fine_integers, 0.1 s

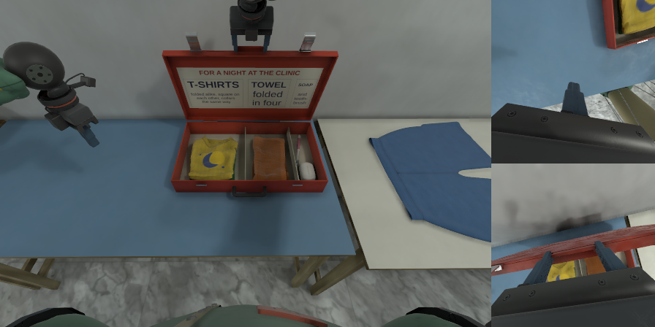R 834 -11 410, 50 0 -87, 0 -100 0, 80. L 562 424 271, 0 0 -100, -50 -86 0, 0. Base. Head 0 50. Camera 139 5 687, 64 0 -77, 0 -100 0
83359,-1144,41045,-30355,3,-8077,7996,56167,42417,27102,30319,-8183,-51,0,0,0,0,-8,8710

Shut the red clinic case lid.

79975,-1228,40209,-30382,-11,-8029,7185,56193,42414,27109,30323,-8183,-55,0,0,-11,-3,-10,8708
